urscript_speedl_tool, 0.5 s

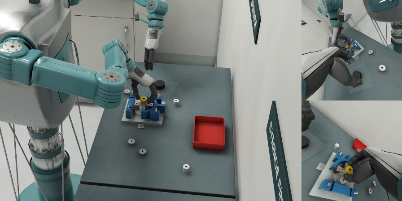R -24 987 1310, 0 100 0, 93 0 -36, 30, tips 15 24 124, 24 70 125, 7 69 125. L 1 951 1508, 0 100 0, 12 0 99, 63, tips 15 -8 124, 24 -86 126, 7 -86 125. Base. Camera 1062, 0 61 80, 100 0 0

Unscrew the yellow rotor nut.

speedl(in_tool([0.000, 0.000, 0.002, 0.01, 0.00, -0.12]), a=5) # right
rq_move(235) # right
set_thumb([0.000, 0.010, 0.000]) # right
set_index([0.000, -0.008, 0.000]) # right
set_middle([0.000, -0.006, 0.000]) # right
speedl(in_tool([0.000, 0.000, 0.000, 0.00, 0.00, 0.00]), a=5) # left
rq_move(88) # left
set_thumb([0.000, 0.000, 0.000]) # left
set_index([0.000, 0.000, 0.000]) # left
set_middle([0.000, 0.000, 0.000]) # left
set_base([0.000, 0.000, 0.000])
